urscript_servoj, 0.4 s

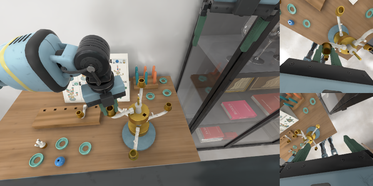R joints 139 46 -96 100 -64 104 -104, 430 -240 502, 0 -1 -100, -33 -94 1, 110. L joints 105 28 -86 115 -88 94 106, 381 75 301, 0 0 -100, 32 -95 0, 27. Torso joints 485. Base. Camera 133 -6 664, 65 -5 -75, -8 -100 0
servoj([2.4212, 0.7974, -1.6713, 1.7441, -1.1129, 1.8186, -1.8238]) # right
rq_move(0) # right
servoj([1.8304, 0.4820, -1.4938, 2.0108, -1.5411, 1.6428, 1.8559]) # left
rq_move(193) # left
set_torso([0.485])
set_base([0.000, 0.000, 0.0000])

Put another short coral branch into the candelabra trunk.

servoj([1.8159, 0.4832, -1.5038, 2.0127, -1.5598, 1.6320, 1.8553]) # left
rq_move(255) # left
set_base([0.000, 0.000, -0.0001])
